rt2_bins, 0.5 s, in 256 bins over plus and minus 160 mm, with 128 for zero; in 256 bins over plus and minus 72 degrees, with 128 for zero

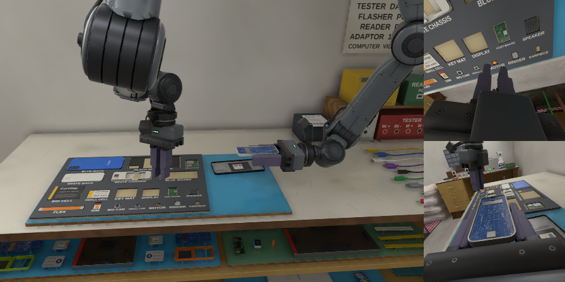R 166 -7 100, 37 93 1, 93 -37 0, 49. L 198 247 94, -11 11 -99, -80 -60 2, 15. Base. Camera -499 472 499, 81 -42 -40, -46 -89 1

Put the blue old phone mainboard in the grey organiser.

0 128 128 128 128 128 128 160 115 45 152 125 126 92 215 128 128 128
